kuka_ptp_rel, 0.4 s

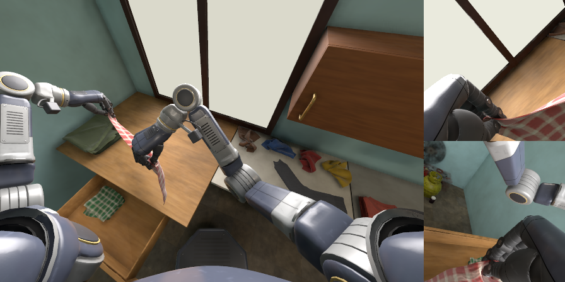R joints -31 53 -12 79 65 -105 -51, 326 194 1133, -13 22 -97, -53 81 26, 0, tips 15 43 125, 23 52 126, 4 52 128, -13 47 121, -28 49 110. L joints 64 69 -47 66 87 -86 -48, 551 423 1133, 14 -12 -98, -76 62 -18, 0, tips 13 -51 121, 23 -52 126, 2 -49 126, -12 -47 122, -28 -49 110. Torso joints 673. Base. Head 0 52. Camera 109 3 1527, 61 0 -79, 0 -100 0

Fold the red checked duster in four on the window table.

R: PTP_REL {A1 -0.03, A2 -0.13, A3 -0.03, A4 0.01, A5 -0.07, A6 0.09, A7 -0.08}
L: PTP_REL {A1 0.01, A2 -0.11, A3 -0.04, A4 0.04, A5 -0.04, A6 0.08, A7 -0.03}
